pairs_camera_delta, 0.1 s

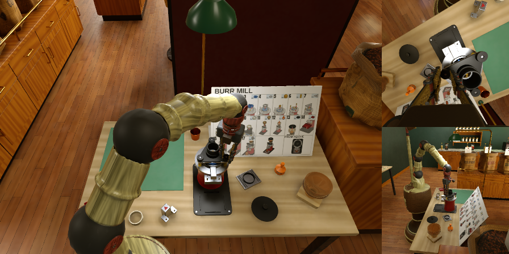R 146 115 1036, 1 67 74, -91 -30 28, 25. Base. Camera 1084, -1 -67 -75

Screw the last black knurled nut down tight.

position x=+1 y=+0 z=+0 rotation rx=+0.2 ry=-2.8 rz=-3.6 grip=+15
